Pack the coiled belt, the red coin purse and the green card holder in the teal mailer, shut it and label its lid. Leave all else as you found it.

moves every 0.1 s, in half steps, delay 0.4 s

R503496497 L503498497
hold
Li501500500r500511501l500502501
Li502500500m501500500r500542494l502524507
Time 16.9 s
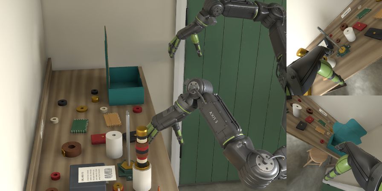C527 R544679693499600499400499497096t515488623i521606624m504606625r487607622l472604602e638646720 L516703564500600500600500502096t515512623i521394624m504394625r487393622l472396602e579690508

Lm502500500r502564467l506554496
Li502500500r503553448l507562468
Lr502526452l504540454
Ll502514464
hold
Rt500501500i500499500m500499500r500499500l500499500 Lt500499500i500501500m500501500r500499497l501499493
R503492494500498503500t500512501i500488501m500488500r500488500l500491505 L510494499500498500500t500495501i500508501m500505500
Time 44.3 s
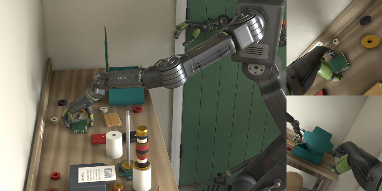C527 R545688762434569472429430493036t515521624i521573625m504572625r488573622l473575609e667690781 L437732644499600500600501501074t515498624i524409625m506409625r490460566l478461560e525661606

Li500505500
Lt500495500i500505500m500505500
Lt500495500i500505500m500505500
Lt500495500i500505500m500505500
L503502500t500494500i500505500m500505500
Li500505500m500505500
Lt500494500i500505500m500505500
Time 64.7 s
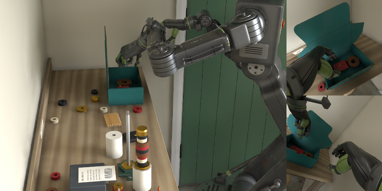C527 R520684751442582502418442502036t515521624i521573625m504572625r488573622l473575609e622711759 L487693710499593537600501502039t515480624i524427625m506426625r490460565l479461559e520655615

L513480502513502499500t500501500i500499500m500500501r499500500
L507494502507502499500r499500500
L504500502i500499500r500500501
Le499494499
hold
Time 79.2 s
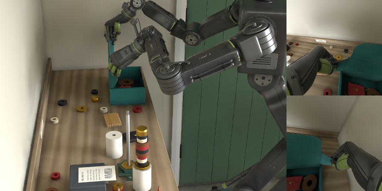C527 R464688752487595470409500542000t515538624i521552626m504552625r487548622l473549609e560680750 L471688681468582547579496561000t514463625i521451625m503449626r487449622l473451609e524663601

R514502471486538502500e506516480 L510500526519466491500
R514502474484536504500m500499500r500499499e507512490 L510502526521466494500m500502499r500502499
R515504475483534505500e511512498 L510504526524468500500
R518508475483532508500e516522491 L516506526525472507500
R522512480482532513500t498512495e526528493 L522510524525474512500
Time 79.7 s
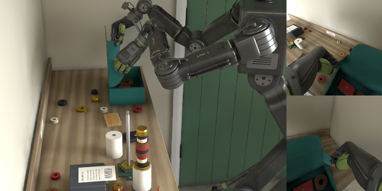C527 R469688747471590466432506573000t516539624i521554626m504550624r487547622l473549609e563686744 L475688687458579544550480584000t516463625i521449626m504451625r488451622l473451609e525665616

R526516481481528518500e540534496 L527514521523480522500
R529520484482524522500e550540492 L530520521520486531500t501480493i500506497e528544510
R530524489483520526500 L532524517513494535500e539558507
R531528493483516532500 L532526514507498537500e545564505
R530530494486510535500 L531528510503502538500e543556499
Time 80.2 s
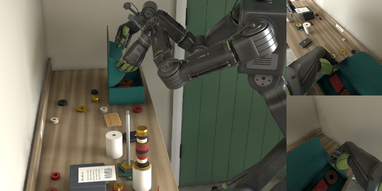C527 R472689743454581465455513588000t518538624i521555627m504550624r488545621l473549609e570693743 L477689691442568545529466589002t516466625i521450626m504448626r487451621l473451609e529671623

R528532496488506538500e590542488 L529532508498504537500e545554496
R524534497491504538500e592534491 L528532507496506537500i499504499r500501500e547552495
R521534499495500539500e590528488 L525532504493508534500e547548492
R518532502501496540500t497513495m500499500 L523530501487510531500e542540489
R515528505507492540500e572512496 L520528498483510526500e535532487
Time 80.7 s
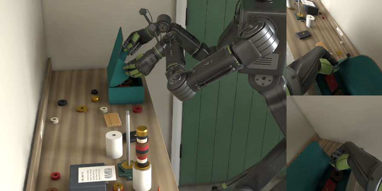C527 R480694743428560464466515593000t517537624i521554626m504551625r488545621l473549609e590705739 L484695693421543543534472590003t516468626i521450625m504448626r487451621l473451609e539686624

R511524503510490537500e555508498 L516524496483508523500e530528489
R508520503511490533500e539506492 L514520495486506518500t500479493i500507497r501502499e527524491
R506512500508494520500e519504491 L509512495491504508500e517514492
Re506500495 L504506496
hold
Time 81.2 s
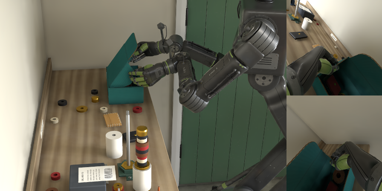C527 R485702745412528462461501592000t516538624i521553626m504551625r488545621l473549609e610710737 L489702693413524542543496590003t516466625i521448626m504448626r487451622l473451609e549695622

L501502499500504500500
Rt498510497i499491497 Lt498480493i499506498
Rt499503499i500497499 Lt498481494i499505498m500503499
Rt500499500i500501500m500501500r500501500l500501500 Lt498483494i499504498
Rt500497500i500503500m500504500r500503500l500504500 Lt498484495
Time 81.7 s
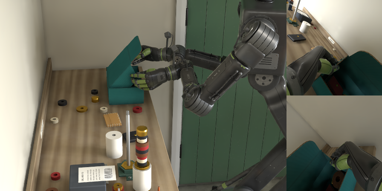C527 R485703745411522461458494591000t516537624i521553626m504551625r488545621l473549609e613710736 L490703693412522542543501590002t516466626i521449626m504449626r488452621l473451609e551697622

Rt500495500i500506500m500506500r500504500l500505500 Li500503499m501502499
Rt499487500i500513499m500515500r499525502l499518501 Lt498485495r500499500
R500496497t499491500i500517499m500514501r499526501l499515500
Rt499495500i500510500r500521499l500511500 Lt498486496
Ri500503500r501505499l501506499
Rm500501500r501497500
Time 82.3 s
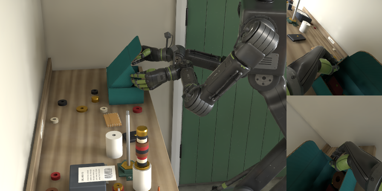C527 R485704745411522460458494591012t516531624i521559626m504557625r487553621l473556610e613710736 L490703693412522542543501590002t516466625i521449626m504449626r488452621l473451609e551697622

hold
Ri500499500l500501500
hold
R506496500
R513494502
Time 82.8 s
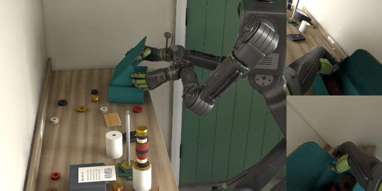C527 R485703745411522460458494591027t515526624i521568625m504567625r488568621l473570609e612710735 L490703693412522543544501590000t516464625i521449626m504449626r488451621l473451609e551697621

R520494506
R525492510t500494500i500506500m500506500r500506500l500506500
R535488511t500482500i500518500m500518500r500514501l500518500
R543484515503498500500t500481500i500519500m500518500r500514501l500519500
R542480519513494493500t500486500i500513500m500513500r500514500
R535472517525492485500e529466588
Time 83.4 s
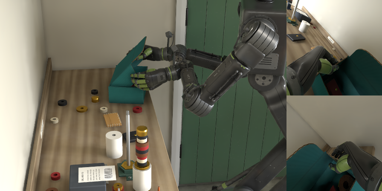C527 R489703747411522461458494591028t515525624i521568626m504568625r488569621l473571609e616710737 L490703693412522543544501590000t516464625i521449626m504449626r488451621l473451609e551697621

R519462509531490480500e506456598
R504454502532488479500
R494448497531488477500
R492444494531488477500
R493438490531486477500
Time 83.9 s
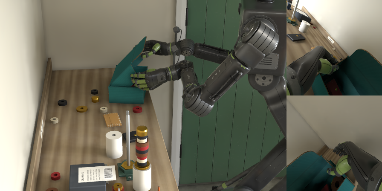C527 R498698751415536460453485587065t515507625i521586626m504586626r488587622l473590609e624703754 L490703693412522543544501590000t516464625i521449626m504449626r488451621l473451609e551697621

R496436487529486479500
R496436484529486479500
R498440480529484479500
R500442476531482480500
R501444472529482481500
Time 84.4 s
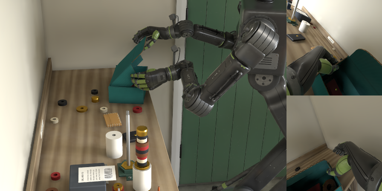C527 R497686751429560465440474576065t515506625i521586626m504586626r488588622l473590609e612689774 L490703693412522543544501590000t516464625i521449626m504449626r488451621l473451609e551697621

R501450466529482481500
R503456459529482481500
R503466453529482481500t502502500
R501478448528480483500t501501500
R500492441528480483500
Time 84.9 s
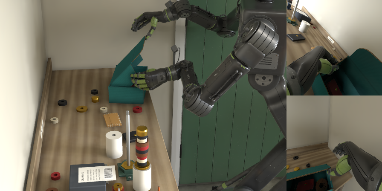C527 R497671745448582477423468556066t514505624i521586626m504586626r488588622l473590609e596675782 L490703693412522543544501590000t516464625i521449626m504449626r488451621l473451609e551697621

R500508435528480483500
R495528426529478484500
R489546423526478487500
R484558433520484490500e466512466
R482560451514490495500
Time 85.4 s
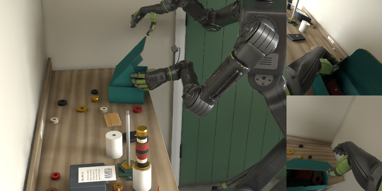C527 R497667731465594493410469532065t515507625i521586626m504586626r488588622l473590609e579670777 L490703693412522543544501590000t516464625i521449626m504449626r488451621l473451609e551697621

R483550470507494499500
R488538484
R493520493
hold
hold
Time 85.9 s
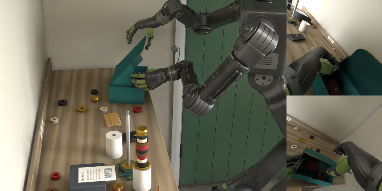C527 R494681717473596505405473515065t515507625i521586626m504586626r488588622l473590609e571673769 L490703693412522543544501590000t516464625i521449626m504449626r488451621l473451609e551697621

hold
hold
hold
R499498499
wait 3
R519504494500516500500 Lt500494499i500502500m500501500
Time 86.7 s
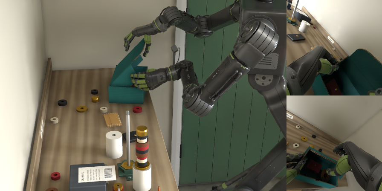C527 R492685716473596505405473515065t515507625i521586626m504586626r488588622l473590609e571675768 L490703693412522543544501590000t516464625i521449626m504449626r488451621l473451609e551697621

R534512490500532500500 Lt501500500i500499500m500501500
R536516492499530501500 Lt500502500i500498500m500498500r500498500l500498500
R527512497500518500500 L503500497t500504499i500496500m500496499r500495500l499496500
R516508499500508500500 L507498496t499509499i500486501m500491499r500486501l500487500
R509506498r500499500 L512494495t499513499i500485500m500486500r500488500l499483501e513510496
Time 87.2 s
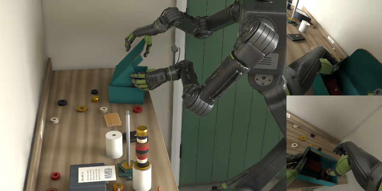C527 R496687715474596508408473528065t515507625i521586626m504586626r488588622l473590609e570677765 L490703693412522543544501590002t516465626i522448626m504448626r488451621l473451609e551697621

R506504497 L517492489t499507499m500488500r500491500l500487500e520516492
R504502499503500500500 L525492485t499502500i499495499r500492500l500493500e523518490
R507504499503500503500 L535490482t500498500i500499499l501495499e528520486
R511510498501500504500 L536486475500502500500t500502500i500496499m500495500r500492500l501492500e536524477
R516516496503500506500r500498500 L508472455497514494500t500515500i500485500m500484500r500487500l500482500e528520442
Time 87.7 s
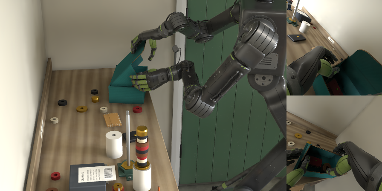C527 R499689715474596509410472533065t515507625i521586626m504587626r488588622l473590609e571680764 L493703692413523543545501590027t515476624i521433626m504436626r488438621l472435610e554699620

R517520495502500509500 L470458438495526488500t500526500i500474500m500477500r500479501l500477499e498500407
R517524492504500510500r499498500 L443454449495534486500m500480500r500482501l500481498e467478408
R517528492505500512500 L434456476495536486500m500486500r500484500e451464431
R519532494504500513500m499499499 L440464503495536486500l500495498e448462455
R520534495504500513500 L451472523495536486500e453460473
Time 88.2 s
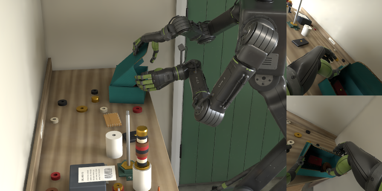C527 R502692715468594511412466532065t515507625i521586626m504587626r488588622l473590609e574682765 L494697681421529553556500583063t515492625i521413626m504415626r488417622l472412609e559703607

R520534495504500513500 L463480539493538487500e458462487
R517536495505500514500r501498500 L470488550495538488500e459464497
R514538495505500514500 L475498556495538488500e460466504
R512538495504500513500m501499501 L478504561493538490500e460466512
R510536496505500512500 L482508566493538493500e464466520
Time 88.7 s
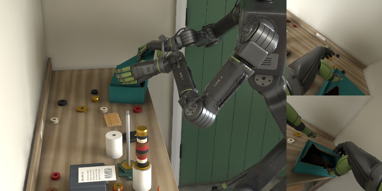C527 R506701714457589516416454530065t515507625i521586626m503587625r487587622l473590609e582686766 L481690687448541575581495559080t515501624i521406625m504406626r488406622l472404607e547693596

R509534495505500512500 L484514569493538493500e464464525
R504530496502500511500 L486520570492538494500e463460531
R504528496502500509500r501500500 L483526567492538494500e462458535
R503522497504500507500r500501500 L480528561492536494500e464456538
R503518497503500506500 L479532557493534495500e463446539
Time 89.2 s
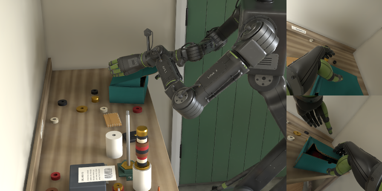C527 R508709714448583520422444528065t515507625i521587626m504587625r487586622l473590609e589690766 L477691703477548585595491531080t515501624i521406625m504406626r488406622l472404607e537684600

Ri500500499 L481534547492530497500
Rr500501500 L483534535493524498500
R500500497 L491532522494518497500
L495526515497512497500
Ri500500501m500498500 L498514507
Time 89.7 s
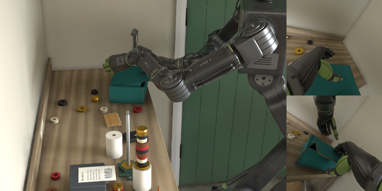C527 R509715713442579521426439527065t515507625i521587625m504587625r488587622l473590609e591692765 L472699719506554584599487500080t515501624i521406625m504406626r488406622l472404607e527671609

hold
hold
hold
hold
hold
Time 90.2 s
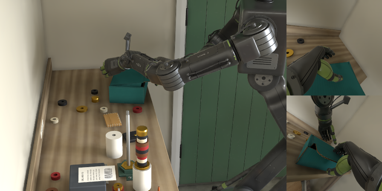C527 R508715713443579521426439527065t515507625i521587626m504587625r488587622l473590609e591692765 L471705724515555582599486491080t515501624i521406625m504406626r488406622l472404607e526667615

R503498494t500499500m501499500r500501500 L504506496
R505496487499498499500 L507516496499500501500
R506494480 L510524496
R508492476499498499500 L512528495
R509490478499498496500 L512526495
R514488482t500505500i500497500m499495500r500495500l500496500 L510520496
R520484490499500496500e494498500 L509510498
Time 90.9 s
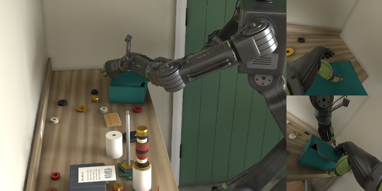C527 R509714711443580520425440527066t515506625i521587626m505587625r488588622l473590609e591693764 L472709723515556582599486491080t515501624i521406625m504406626r488406622l472404607e527669615

R531484496499500493500i500496500m499495500r500495500l500496500
R537486499496500490500t500504500i500496500m500495500r500495500l500496500 Lt497500500
R541494498495500488500t500504500i500496500m500495500r500495500l500495500 Lt496500500
R540502499496500487500i500496500m500495500r500495500 L507508499l498501501
R537510499496500487500t499504500i500495500m500499500r500495500l500496500 Lt495500500
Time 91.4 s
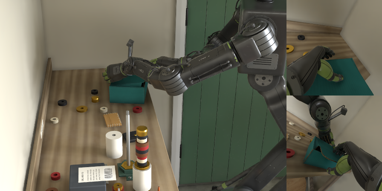C527 R514711707446582519422443527058t515510625i521584626m504582625r488583622l473585609e590693763 L473712723515556582599487491080t518501624i521406625m504406626r488406622l474403606e528672615

R524520497496500487500t499504500i500495500r500495500l500496500
R511528498496500487500t500504500i500495500m500501500r500495500l500495500 Ll498501501
R504534499496500487500t500504500i500494500r500495500l500496500e500498503 Lt499500500l497501500
R503536500496500487500t500504500i500494500r500495500l500495500 Lt502500500
R497534500496500487500t500505500r500495500l500495500 Ll498501500
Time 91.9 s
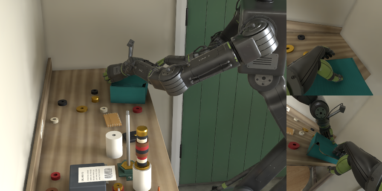C527 R523713707456588515416453529048t515516625i521577626m504579626r488576622l473579609e594694764 L473712723515557581599487491080t514501624i521406625m504406626r488406622l473405607e528672615

R492534500496500487500t500505500i500492499r500495500l500495500 Ll498498500
R486528499496500490500t500505500i500492499r500495500l500495500 Ll498497499
R483522499496500493500t500505500i500493500r500495500l500495500 Ll499498499
R484516501t500505500i500495500r500495500l500495500 Ll499501500
R489510500500500497500t500505500i500496500r500495500l500495500 Ll499500500
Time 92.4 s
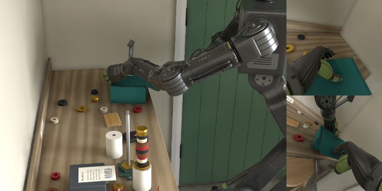C527 R523723707466593512412464531038t515523625i521572626m504579626r488568622l473570609e594694764 L474712723515556581599487491080t515501625i521406625m504406626r488406622l471404606e528672615

R503502497503500503500t500505500i500495500r500495500l500495500 L501500499502500496500l499499499
R519494497504500510500t500505500i500495500r500495500l500495500 L501500499500500494500l500504501
R531484496505500517500t500505500i500495500r500495500l500495500 L501498499500500492500l501505502
R536474497509500522500t500505500i500495500r500495500l500495500e520502506 L500494497502498490500l500502501
R533468497509500524500t500505500i500495500r500495500l500495500e514500506 L499494499502498487500l501505502e490480507
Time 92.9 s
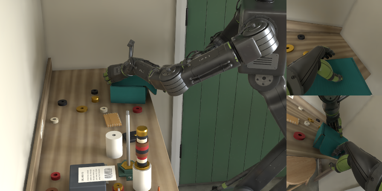C527 R521725707467594511412465531027t515529625i521565625m504577625r488561622l472564609e593694763 L474712723515556581599486491080t515501625i521406625m504406626r488406622l471402606e528672615

R526466498509500524500t500505500i500495500r500495500l500495500 L499494499501500486500
R516472499508500523500t500505500i500495500l500495500 L500494500500500489500l501505502
R507480499508500520500t500505500i500495500 L501496499499500493500l501505502
R501486499506500516500t500505500i500495500r500499500 L501494499l501506502
R501490499505500512500t500504498i500497499m500497499r500508500l500509500 L501494499500498497500
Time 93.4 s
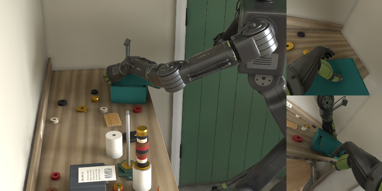C527 R528717707448584518421445528016t515537625i521556626m504579626r488553622l472555609e598695764 L473712723521555581597475491080t515501625i521406625m504406626r488406622l473409608e526668616

R501494499t500508497i500495498m500495499r500507500l500508500
R501498499500500503500t500502500i500498500m500495500r500498500l500501500 Ll500500499
Rm500496500r500495500l501494500 L503498500
R501498499m500496500l501494500 Ll500498499
Rm500495500r500498500 Ll499492498
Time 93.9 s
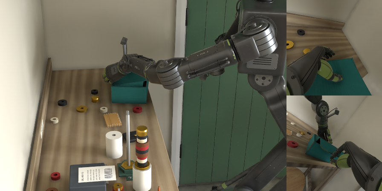C527 R528715707440577521427436525008t515542624i521552625m504577625r488557622l472559609e600695764 L473711723523554581596472492080t515501625i521406625m504406626r488406622l474415610e525666616

Rt500502499r500499500 Ll499491498
Rm500496500
Rm500495500
Rm500495500 Ll499498499
Rm500495500
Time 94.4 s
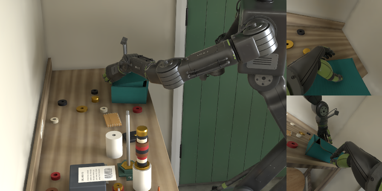C527 R528715707439577521428436525005t515541625i521552626m504570625r488551622l473553609e600695764 L473711723522554581596472492080t515501625i521406625m504406626r488406622l473409608e525667617

Rm500495500 Ll500500501
Rm500495500
Rm500495500
Rm500495500
R500498500m500495500
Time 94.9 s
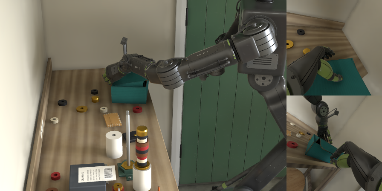C527 R528715707439577521428436525001t515541625i521552626m504562625r488551622l473553609e600695764 L473711723522554581596472492080t515501625i521406625m504406626r488406622l472405607e525667617

R497498503m500495500 L503496497500500497500l500499500
R493498504m500495500 L504494496500498494500
R491498505m500495500 L503494497500498492500l500499500
R491498505t501505498i499496498m500500499 L503494497500498489500
R490498504t501506498 L504494499500498489500
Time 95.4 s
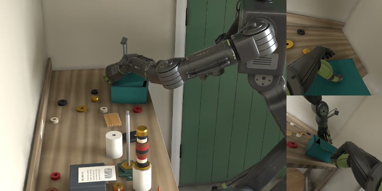C527 R527715708439577521428436525000t515541625i521552626m504555625r488551622l473553609e600695765 L473711723523554581595471492080t515501625i521406625m504406626r488406622l473405607e525666617

R489498502m500502500 L503494497500498489500
R487496501501500501500i500496499 L503494497499498487500
R484496501m500501501 L500494497499498487500l499500500
R483496499501498501500 L499494499498498486500
R480496499503498503500 L497494500499498484500
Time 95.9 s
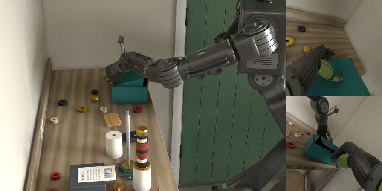C527 R524715709439577521428436525000t514542624i521552626m504552624r488551622l473553609e599694765 L474710723527552581593463494080t515501625i521406625m504406626r488406622l473404607e525666617

R480496499501500504500 L497494503499500484500
R479496498501500504500e482496498 L497494503499500484500
R477496499 L499494501499498484500l499501501
R475496499503500503500 L499494501499498484500
R473494500503500506500i500497499 L500494503498498486500
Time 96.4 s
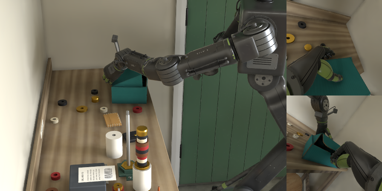C527 R520714710437574522430433525000t515542624i521552626m504551624r488551622l473553609e597694765 L472709722534548581586450494080t515501625i521406625m504406626r488406622l472404606e525664621

R472494499503498506500t501504499 L500494503499498487500l500502501
R473494497503498506500 L501494501499498490500l500503501
R475494499503500506500 L503496500499498493500
R475490499501500507500 L503496500499498496500
R475488499502498509500
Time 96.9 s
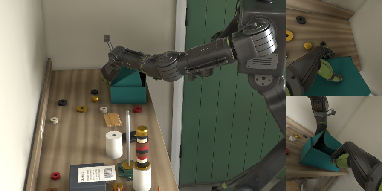C527 R513713711434571523433430523000t515542624i522552626m504551624r488551622l473553609e594693764 L471708722540544581579439494080t515501625i521406625m504406626r488405622l472403606e525663626

R473488497502498509500 L506500500499500499500t497500500l500501501
R475488499504500507500 L507502502499500499500t495500500
R476488500504500507500 Lt493501499l500502501
R480490499503500506500 Lt491501499l500503501
R485490498503498506500 L510506502497500506500t489500499
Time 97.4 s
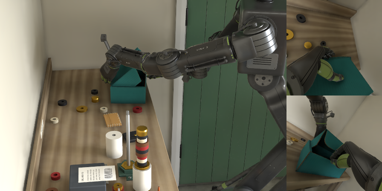C527 R507712711429566525438425522000t515542624i522552626m504549623r488551622l473553609e591693763 L470707722541542581577437494079t521500625i521406625m504406626r488405622l472404607e525662628

R489492500501498504500 L514508501498500513500t487500499
R492494500501500504500e487494501 L516510499499500520500t485499500l500499500
R492492500e489494500 L517514498499502523500t483499500
L521516499498502521500t480499499l500498499
L518516499498502521500t479498499
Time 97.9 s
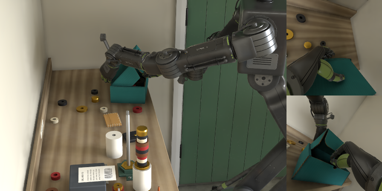C527 R503711711426562526441422520000t515542625i522552626m504548623r488551622l473553609e590694762 L470706723538543582579439495081t524501624i521406625m504406626r488405622l473407608e525662627

L517514498499502523500t481497498l499499499e497504476
R501492499t501506498 L519516497499502523500t480495499l499497499
R504490499t501506498i500501500 L517520495498502524500t479494498
R509488498499500501500 L519524497498502524500t477493498
R511486498499500499500 L519528497498502524500t475493498
